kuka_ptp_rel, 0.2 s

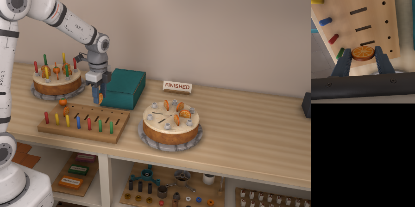R joints 11 15 114 1 51 -102, 500 -82 133, 0 1 -100, 100 2 0, 41. Torso joints 472. Base. Camera -398 -674 752, 80 32 -52, 39 -92 4

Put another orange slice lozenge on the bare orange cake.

PTP_REL {A1 2.76, A2 0.84, A3 -1.53, A4 0.02, A5 0.73, A6 -1.23}
GRIP(40.7)
